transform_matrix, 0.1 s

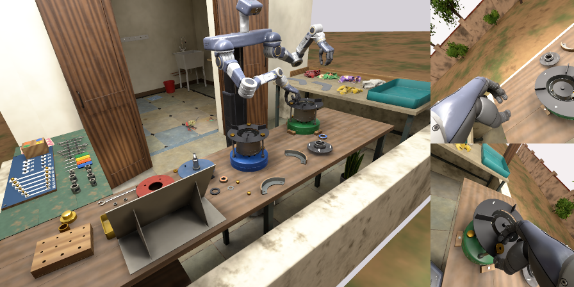R 339 142 207, 0 0 -100, 53 85 0, 34, tips 14 22 124, 24 71 125, 7 72 125, -10 40 66, -21 39 59. L 372 413 425, 0 -1 -100, -100 10 0, 22, tips 15 -28 124, 24 -65 125, 6 -65 125, -10 -41 65, -22 -39 59. Base. Camera 1405 -1134 782, -76 45 -47, 55 83 -9
right matrix: -0.846 0.533 0.000 0.339 0.533 0.846 0.000 0.142 0.000 0.000 -1.000 0.207; gripper: 0.034; thumb: 0.014 0.022 0.124; index: 0.024 0.071 0.125; middle: 0.007 0.072 0.125; ring: -0.010 0.040 0.066; little: -0.021 0.039 0.059
left matrix: -0.098 -0.995 -0.004 0.372 -0.995 0.098 -0.006 0.413 0.007 0.003 -1.000 0.425; gripper: 0.022; thumb: 0.015 -0.028 0.124; index: 0.024 -0.065 0.125; middle: 0.006 -0.065 0.125; ring: -0.010 -0.041 0.065; little: -0.022 -0.039 0.059
base: 0.000 0.000 0.000

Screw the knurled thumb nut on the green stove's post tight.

right matrix: -0.850 0.526 -0.001 0.338 0.526 0.850 0.000 0.142 0.001 0.000 -1.000 0.205; gripper: 0.033; thumb: 0.015 0.023 0.124; middle: 0.007 0.071 0.125
left matrix: -0.100 -0.995 -0.006 0.372 -0.995 0.100 -0.006 0.413 0.006 0.005 -1.000 0.424; index: 0.024 -0.066 0.125; little: -0.021 -0.039 0.059
